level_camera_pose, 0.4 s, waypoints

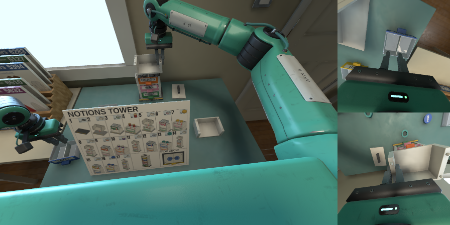R -40 345 554, 1 100 0, -99 1 -10, 12. L -454 493 205, 0 100 -1, -96 0 -27, 23. Base. Head -6 54. Camera 587, 0 81 58, 100 0 0
R490586388501600500401501490012 L387623301500600499404500473023 B500500500 E500500

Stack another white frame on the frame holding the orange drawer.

R480586398500600501401500489007 L384628296499600499403499476023
